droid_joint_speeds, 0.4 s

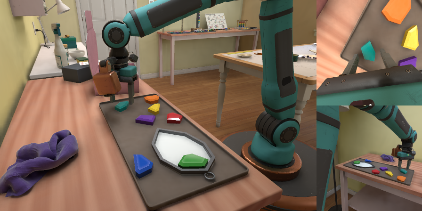R joints 35 10 101 0 69 -61, 616 -387 37, 0 0 -100, -44 90 0, 63. Camera 1039 199 326, -66 -63 -40, -69 73 -1

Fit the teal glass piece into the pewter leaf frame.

[0.00, 0.01, 0.02, 0.00, -0.03, 0.00, 0.43]
